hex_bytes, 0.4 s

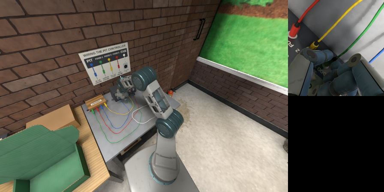R -208 681 649, -19 90 39, -80 9 -59, 1, tips 0 -21 161, -16 0 125, 0 -1 146, 23 0 96. Base. Camera 738, 0 72 70, 100 0 0

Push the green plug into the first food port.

7C2800825800800800FFF800800800800800800800800800800800800800800800
